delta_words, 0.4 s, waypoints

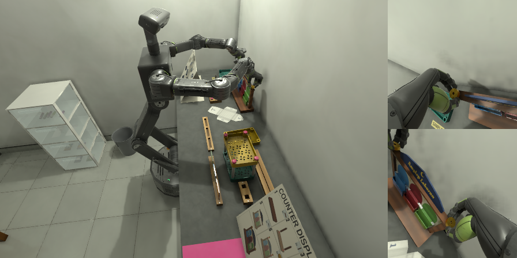R 330 718 1120, -2 100 0, 87 2 49, 21, tips 14 30 124, 24 65 125, 6 66 125, -10 40 63, -21 39 57. L 296 716 1416, 1 100 0, -72 0 -70, 21, tips 15 -29 124, 24 -65 125, 6 -66 125, -9 -40 63, -21 -39 57. Base. Camera 925, -6 69 72, 100 8 0

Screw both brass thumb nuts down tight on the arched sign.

R away 3 tipnear 1 cw 38 tipright 1 close 16t503515496i499492498m500493498r500500495l500501496 L left 2 down 1 away 2 cw 38 close 16t501489497i499506499m500505498r499500495l500500496 B500500500
